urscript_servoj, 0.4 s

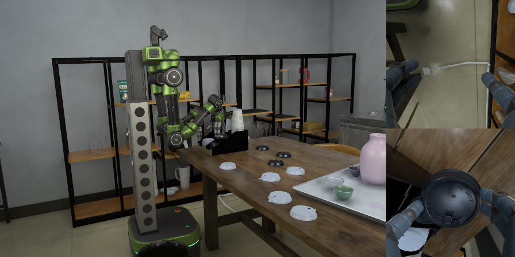R joints 7 -7 142 31 -105 144, 393 -206 907, 0 -1 -100, -71 -71 0, 77, tips 0 -47 146, 12 47 147, -12 48 147. L joints 16 -1 113 -36 -91 -123, 443 390 784, 0 0 -100, 17 98 0, 88, tips 0 53 146, 12 -52 147, -12 -52 147. Torso joints 549. Base. Camera -363 -1942 1276, 31 94 -17, 95 -32 -5
servoj([0.1261, -0.1152, 2.4763, 0.5460, -1.8378, 2.5189]) # right
rq_move(100) # right
set_thumb([0.000, -0.047, 0.146]) # right
set_index([0.012, 0.047, 0.147]) # right
set_middle([-0.012, 0.048, 0.147]) # right
servoj([0.2734, -0.0169, 1.9675, -0.6213, -1.5937, -2.1492]) # left
rq_move(76) # left
set_thumb([0.000, 0.053, 0.146]) # left
set_index([0.012, -0.052, 0.147]) # left
set_middle([-0.012, -0.052, 0.147]) # left
set_torso([0.549])
set_base([0.000, 0.000, 0.0000])

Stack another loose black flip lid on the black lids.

servoj([-0.1368, -0.1138, 2.4301, 0.4785, -1.7500, 2.5847]) # right
rq_move(129) # right
set_thumb([0.000, -0.039, 0.146]) # right
set_index([0.012, 0.039, 0.147]) # right
set_middle([-0.012, 0.040, 0.147]) # right
servoj([0.2737, -0.0175, 1.9688, -0.6207, -1.5939, -2.1495]) # left
set_index([0.012, -0.053, 0.147]) # left
set_base([0.000, 0.000, 0.0002])
